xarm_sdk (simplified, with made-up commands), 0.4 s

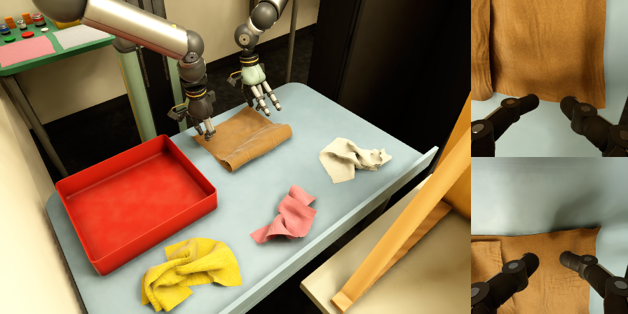R 413 -65 48, 3 5 -100, -100 -4 -3, 19, tips 0 -19 144, 23 103 129, 0 17 146, -23 102 129. L 392 158 49, 20 0 -98, -98 1 -20, 20, tips 0 20 145, 23 -102 130, 0 -18 147, -23 -103 129. Base. Camera 1103 -440 714, -58 41 -70, 60 80 -2
right.set_servo_cartesian([413.3, -64.7, 47.5, -178.4, 2.7, -87.6])
right.set_gripper_position(129)
right.move_thumb(0.0, -19.4, 144.5)
right.move_index(23.0, 102.7, 128.7)
right.move_middle(0.0, 17.5, 146.5)
right.move_ring(-23.0, 102.4, 129.2)
left.set_servo_cartesian([392.1, 158.0, 48.6, -168.2, -0.2, -90.4])
left.set_gripper_position(135)
left.move_thumb(0.0, 19.8, 144.7)
left.move_index(23.0, -101.9, 129.9)
left.move_middle(0.0, -17.9, 146.6)
left.move_ring(-23.0, -102.6, 129.2)
base.move(0.0, 0.0, 0.0)

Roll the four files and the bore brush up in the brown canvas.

right.set_servo_cartesian([383.0, -68.7, 51.1, -180.2, 2.1, -86.2])
right.set_gripper_position(134)
right.move_thumb(0.0, -19.8, 144.6)
right.move_index(23.0, 103.2, 128.5)
right.move_middle(0.0, 17.6, 146.7)
right.move_ring(-23.0, 102.2, 128.6)
left.set_servo_cartesian([365.4, 152.7, 51.7, -176.4, -0.3, -88.0])
left.set_gripper_position(137)
left.move_thumb(0.0, 20.5, 145.3)
left.move_index(23.0, -102.7, 129.4)
left.move_middle(0.0, -17.8, 146.7)
left.move_ring(-23.0, -102.5, 129.2)
base.move(-0.2, 0.0, 0.0)
